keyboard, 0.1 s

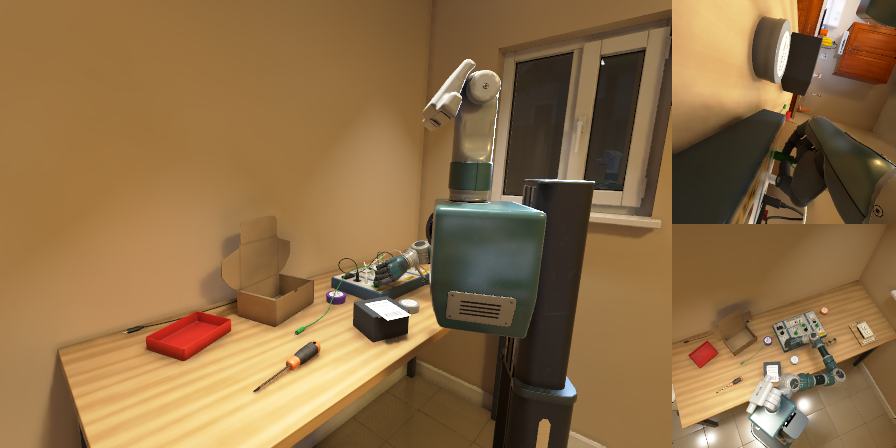R 140 394 1128, -87 46 19, -24 -5 -97, 0, tips 15 37 105, 18 57 108, 7 45 63, -10 43 56, -22 42 51. Base. Camera 453, 0 16 99, 100 -2 0

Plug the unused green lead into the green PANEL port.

> r2
